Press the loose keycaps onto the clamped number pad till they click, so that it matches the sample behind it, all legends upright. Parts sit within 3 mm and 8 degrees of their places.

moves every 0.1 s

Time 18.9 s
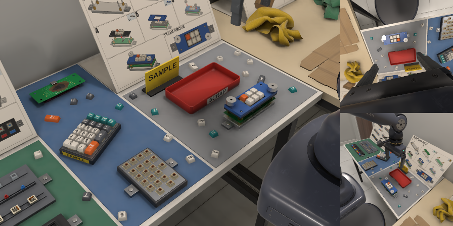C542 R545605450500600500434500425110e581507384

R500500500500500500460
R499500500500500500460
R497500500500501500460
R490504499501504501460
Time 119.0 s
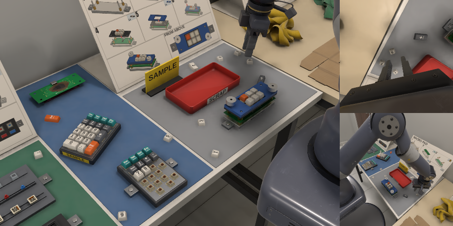C542 R558661498488599500499500400028e573538442

R505512507
R502506502
R500502500
hold
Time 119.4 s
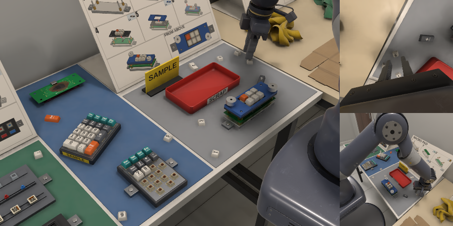C542 R559663499487599500499500400028e574541445

hold
R500499499
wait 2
R500499499
R499499498
hold
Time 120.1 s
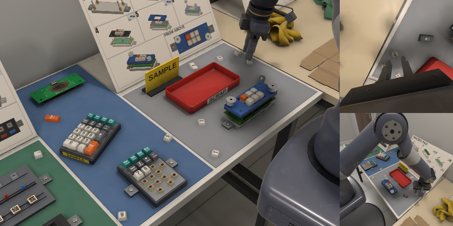C542 R559663499487599500499500400028e574541445

hold
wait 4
R501504500500501500497
R502508500
R502510500500501500497
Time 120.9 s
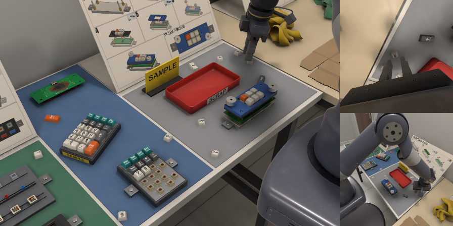C542 R559665499487599500498500400025e574542446

R501509500500501500500
R500506499500501500497
R500503499
R500501499500500500497
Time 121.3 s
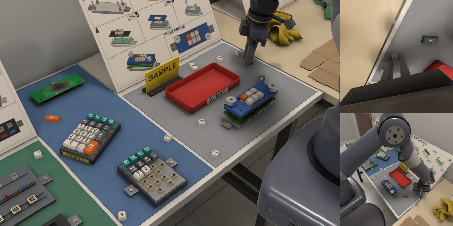C542 R559668499487599500497500400019e574544447

hold
R501500499500500500497
hold
hold
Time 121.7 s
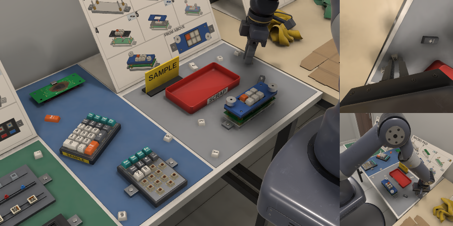C542 R559668499487599500497500400015e574544447

hold
R500497499500500500496
R499493499
R498485497
R496479493500501499505
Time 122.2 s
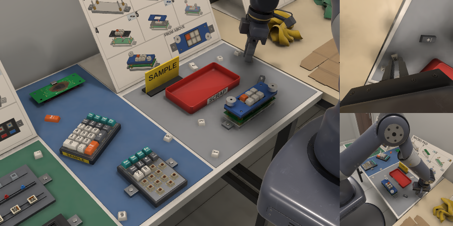C542 R559665499488599500497500400015e574542446

R490476484501504499500
R482478472500506500500
R474484460500508501500
R469492453500510500500
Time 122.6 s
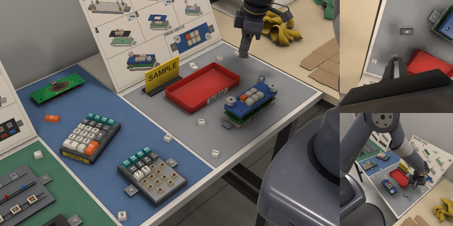C542 R551657487488599502488500401015e570532436

R467498449500511500500
R467499449499511500500
R468499449499511500500
R466499448500511501500
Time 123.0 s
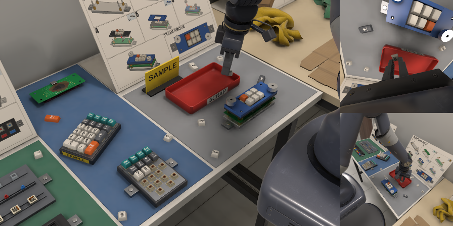C542 R536656465489599504471500404015e561526424

R467499449500511501500
R467499449500511500500
R467500449500511500500
R466500448500511501500
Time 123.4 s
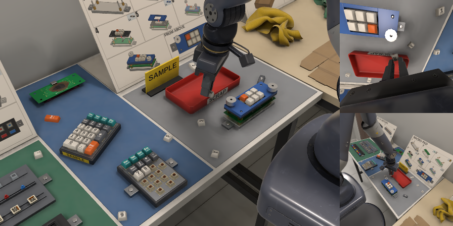C542 R521656443490599506456501410015e551522412

R467500449499511501500
R468499450499511501500
R467499450499512501500
R466500449499512500500
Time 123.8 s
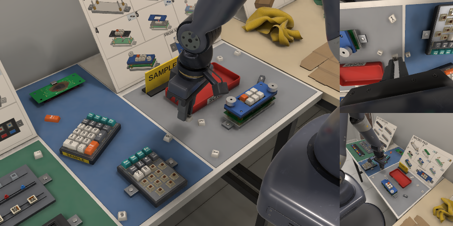C542 R507656421490599508441501419015e542521398

R467500450500511500500
R469500452500510501500
R473500458499509501500
R477500466499508500500
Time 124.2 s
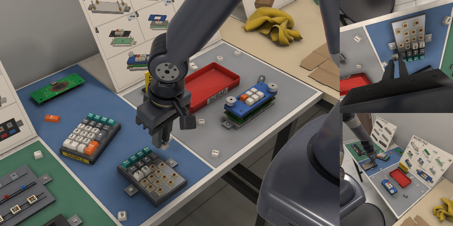C542 R493656400492599509429501430015e535523385

R485501478499505500500
R492502487500503500500
R496505494
R499507499
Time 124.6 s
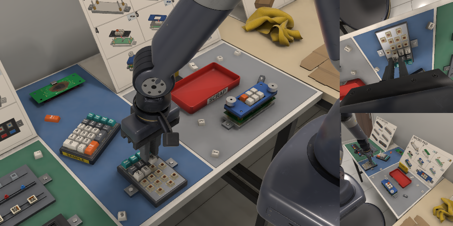C542 R488657393492599510425501434015e531525381

R500505500499500501500
R501503500
R502501501500500500500
R501500501
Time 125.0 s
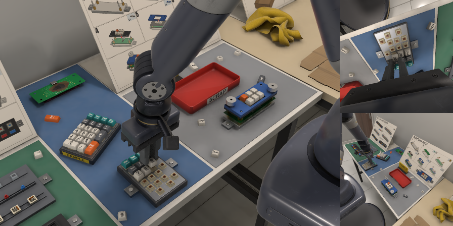C542 R488659393492599509425500434015e530526382

hold
hold
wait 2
R502499501
hold
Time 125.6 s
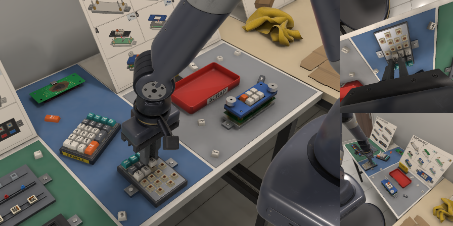C542 R488659393492599509425500434015e530526382

hold
R501500501
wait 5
R501501500
R501503501
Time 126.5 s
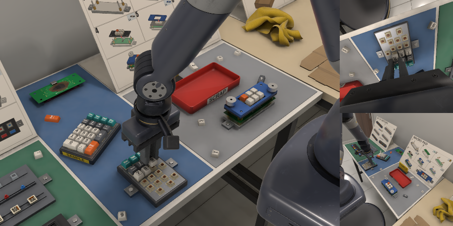C542 R489660393492599509425500434015e530526382

R501504501
R501504500
R501503500
R501502500
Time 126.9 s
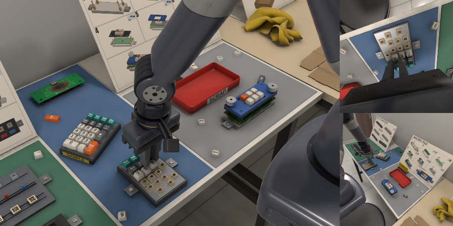C542 R489661393492599509425500434015e528527382

hold
hold
R501501501500501500510
hold
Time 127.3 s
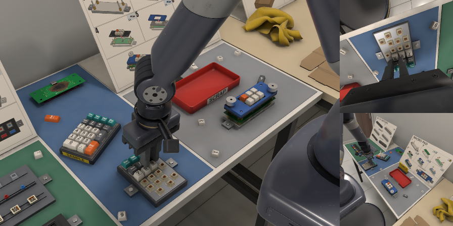C542 R489662393492599509425500434020e528527382

R501500500500500500500
hold
R499499500499500499500
R500495501497500496500
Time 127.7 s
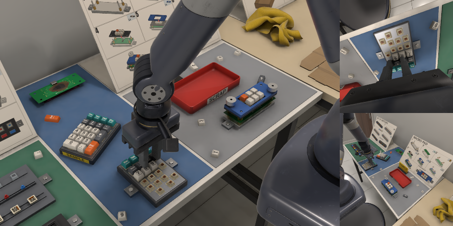C542 R489661393494599508425501434025e528527382

R506494501496500494500
R514496502495500493500
R515502502496500495500
R509506502
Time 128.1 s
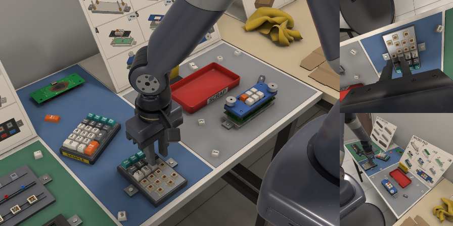C542 R493661394502600502425503434025e529527385

R503509501500500499500
R501510500
R501511500
hold
